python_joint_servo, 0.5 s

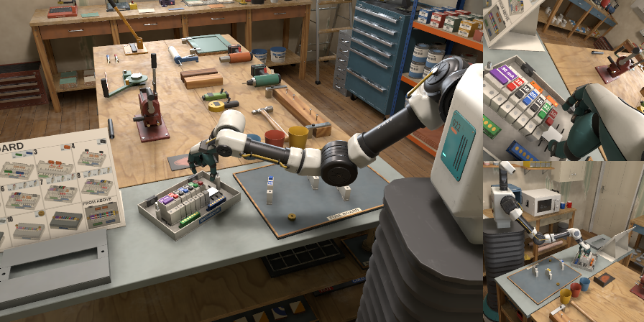R joints 34 14 70 -7 -72 29, 603 -398 107, 0 -1 -100, 83 -55 1, 37, tips 15 11 124, 15 82 125, 7 43 73, -10 41 64, -22 40 57. Torso joints 454. Base. Camera 451 646 812, 2 -85 -53, -100 -2 -1
arm.servo_j([0.598, 0.237, 1.218, -0.117, -1.251, 0.512])
arm.gripper.move(0.037)
arm.move_thumb(0.015, 0.011, 0.124)
arm.move_index(0.015, 0.082, 0.125)
arm.move_middle(0.007, 0.043, 0.073)
arm.move_ring(-0.010, 0.041, 0.064)
arm.move_little(-0.022, 0.040, 0.057)
torso.move(0.454)
base.move(0.000, 0.000, 0.000)

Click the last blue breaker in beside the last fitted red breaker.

arm.servo_j([0.357, 0.503, 1.575, 0.521, -1.285, -0.047])
arm.move_middle(0.007, 0.044, 0.073)
arm.move_ring(-0.010, 0.040, 0.066)
arm.move_little(-0.022, 0.040, 0.059)
